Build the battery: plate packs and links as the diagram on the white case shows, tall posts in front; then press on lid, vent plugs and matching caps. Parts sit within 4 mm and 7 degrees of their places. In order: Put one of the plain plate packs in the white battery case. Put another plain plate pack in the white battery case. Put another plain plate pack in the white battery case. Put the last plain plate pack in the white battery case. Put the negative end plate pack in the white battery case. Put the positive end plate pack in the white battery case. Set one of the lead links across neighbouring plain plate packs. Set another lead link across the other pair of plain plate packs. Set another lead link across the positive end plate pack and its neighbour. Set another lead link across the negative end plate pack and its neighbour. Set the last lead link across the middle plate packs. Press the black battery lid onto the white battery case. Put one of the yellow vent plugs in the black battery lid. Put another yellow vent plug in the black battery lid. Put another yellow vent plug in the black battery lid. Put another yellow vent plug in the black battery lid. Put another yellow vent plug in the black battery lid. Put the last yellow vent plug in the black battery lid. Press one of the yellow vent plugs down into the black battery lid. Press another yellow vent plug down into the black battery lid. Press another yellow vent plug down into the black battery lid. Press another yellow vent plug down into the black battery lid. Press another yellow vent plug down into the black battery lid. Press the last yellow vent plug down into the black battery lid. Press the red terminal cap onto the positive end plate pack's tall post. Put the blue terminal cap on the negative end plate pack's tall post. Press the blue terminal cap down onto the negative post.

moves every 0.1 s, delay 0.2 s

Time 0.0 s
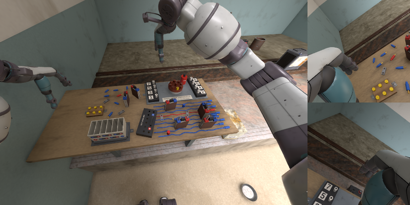C550 R507570400500600500489500599119t521486652i530630654m506630655e605565329 L391588338500600500511500401119t521513652i530370654m506370654e355612239 E493550

hold
R503500502
R509500504
R517500507
R524500510
R531500513
R536500515
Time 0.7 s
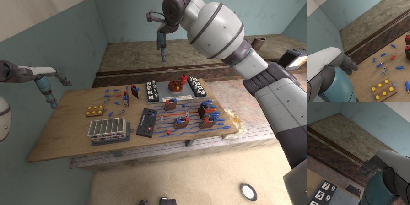C550 R513570402500600500489500599119t521486652i530630654m506630655e608565327 L391588338500600500511500401119t521513652i530370654m506370654e355612239 E493550

R536500515
R532500514e518496490
R524500511
R517500507
R509500504
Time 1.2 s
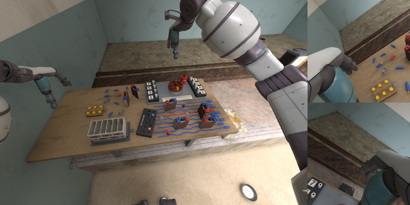C550 R530570410500600500489500599119t521486652i530630654m506630655e617564322 L391587338500600500511500401119t521513652i530370654m506370654e355612239 E493550

hold
hold
R500500500500501500500
B499499499
B498496495
B495491490
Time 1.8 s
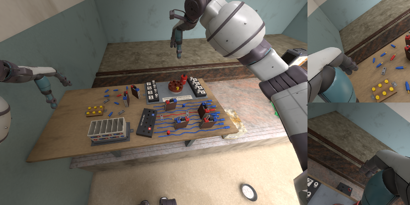C550 R532570410500600500490500599119t521486652i530630654m506630655e619564321 L391588338500600500511500401119t521513652i530370654m506370654e355612239 E493550

B492486484
R503500499 B490481479
B487477475
B485473471
B483471467
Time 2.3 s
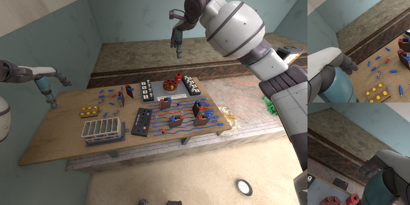C550 R532570410500600500490500599119t521486652i530630654m506630655e621564319 L391588338500600500511500401119t521513652i530370654m506370654e357612240 E493550

B482468464
B480465461
B479463459
B477462457
B477462456
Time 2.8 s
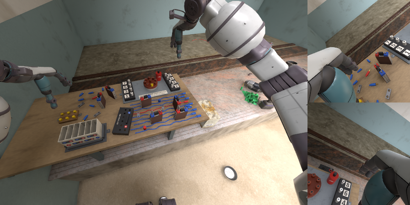C550 R532570410500600500490500599119t521486652i530630654m506630655e623564318 L391588338500600500511500401119t521513652i530370654m506370654e358612241 E493550

B477461456
B478462456
B478462457
B479464459
B480466461
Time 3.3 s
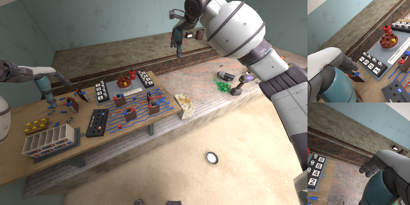C550 R532570410500600500490500599119t521486652i530630654m506630655e622564318 L391587338500600500511500401119t521513652i530370654m506370654e358612241 E493550

B481468464
B483471467
B486475472
B488479476
B490482481
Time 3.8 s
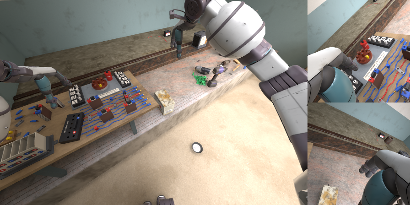C550 R532570410500600500490500599119t521486652i530630654m506630655e620564319 L391587338500600500511500401119t521513652i530370654m506370654e356612241 E493550

B493487485
B496492490
B498496496
hold
hold
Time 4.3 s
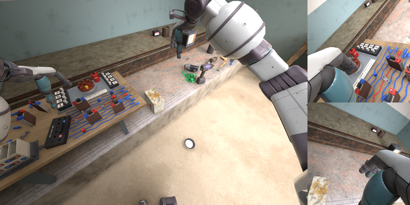C550 R532570410499600500490500599119t521486652i530630654m506630655e618564321 L391587338500600500511500401119t521513652i530370654m506370654e354612240 E493550

hold
hold
hold
R501499500 L501499500
L500499500
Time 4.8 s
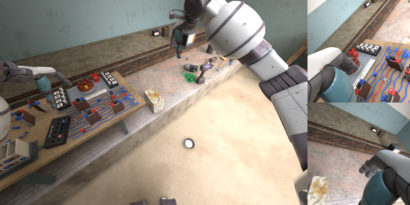C550 R532570410500600500490500599119t521486652i530630654m506630655e618564321 L391587338500600500511500401119t521513652i530370654m506370654e355612239 E493550

R499498500e499504503 L499499500e498502505
Re499507505 Le496505508
Re499510507 Le496507511
Re498509507 L500497501e495506513
Re498511508 Le495507514
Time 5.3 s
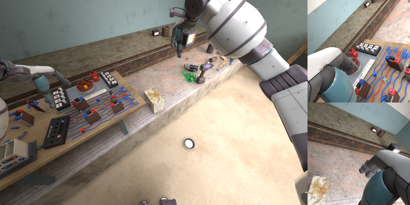C550 R532567409500600500490500599119t521486652i530630654m506630655e618563321 L391585337500600500511500401119t521513652i530370654m506370654e354611240 E493550

R500498500e497512509 Le494508516
Re497513509 Le494509517
Re496513509 Le494509517
Re496513509 Le494508517
Re496512509 Le494508517
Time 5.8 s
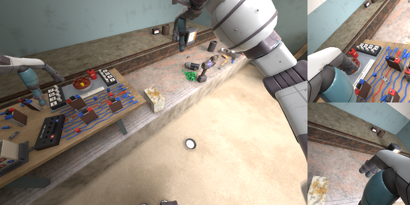C550 R532556404500600500489500599119t521486652i530630654m506630655e617559321 L391574332500600500511500401119t521513652i530370654m506370654e352604244 E493550

Re496513509 Le494507517
R500500500e495513509 Le491504513
Re495512508 Le488500509
Re495511508 Le487498506
Re495511508 Le488498506
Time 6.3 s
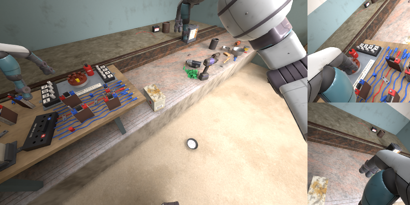C550 R533543400500600500490500599119t521486652i530630654m506630655e615553321 L392561328500600500511500401119t521514652i530370654m506370654e348594247 E493550

Re495511507 L500500500e490499506
Re496509506 Le492500505
R500501500e496507505 Le493500503
R500501500e497506504 Le494499502
Re498506503 L500501500e495500501
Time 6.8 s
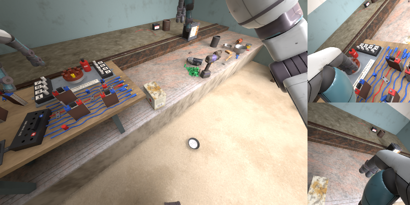C550 R533532398500600500490500599119t521486652i530630654m506630655e613547322 L392550326500600500511500401119t521513652i530370654m506370654e344582247 E493550

Re498504503 L500501500e497501501
R500502500 Le498501501
R500501500
hold
hold
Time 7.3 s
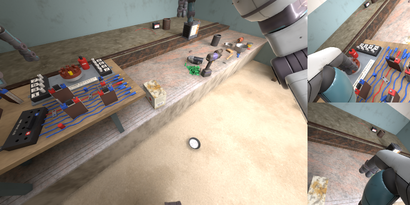C550 R533528397500600500490500599119t521486652i530630654m506630655e613545322 L392545324500600500511500401119t521513652i530370654m506370654e342578247 E493550

hold
E502500
E515496
E540490
E573482
E606474
